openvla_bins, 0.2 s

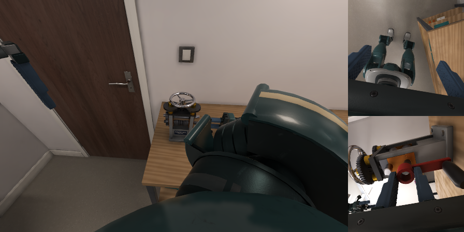R 166 34 669, -100 -6 7, 0 75 66, 27. L -242 7 179, 0 75 66, 58 -54 61, 110. Base. Head -54 41. Camera 568, 0 -75 -66

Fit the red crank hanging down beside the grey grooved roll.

127 128 128 128 128 128 27 128 128 128 128 128 128 255 128 128 128 128 128
